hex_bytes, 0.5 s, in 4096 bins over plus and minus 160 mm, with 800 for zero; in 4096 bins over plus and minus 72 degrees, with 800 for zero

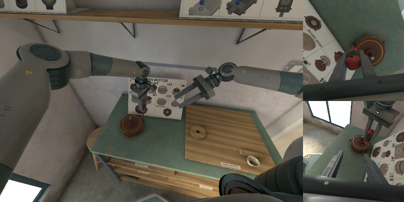R 147 438 441, -78 62 -10, -13 0 99, 60. L -56 543 497, -2 100 0, -52 -1 -85, 33. Base. Camera 1588, 0 70 71, 100 0 0

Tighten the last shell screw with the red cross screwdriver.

8008008008008008008747E28068028007FCE74D25800800800
